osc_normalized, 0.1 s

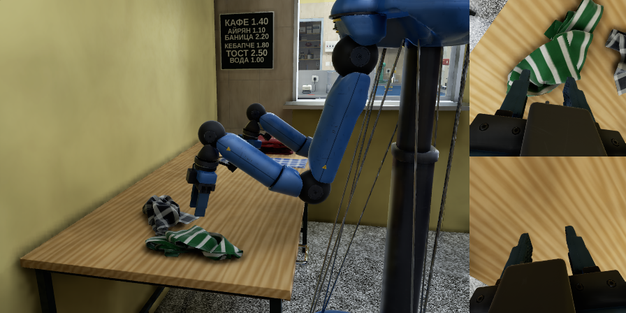R 476 -157 943, 24 3 -97, 84 -50 19, 50. L 496 302 945, 22 4 -98, 56 -82 9, 50. Base. Camera 109 1271 1359, 26 -93 -25, -96 -27 -2

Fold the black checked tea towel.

[0.000, 0.000, 0.000, 0.000, 0.000, 0.000, -0.06, 0.000, 0.000, 0.000, 0.000, 0.000, 0.000, -0.06, -0.016, 0.047, 0.017]
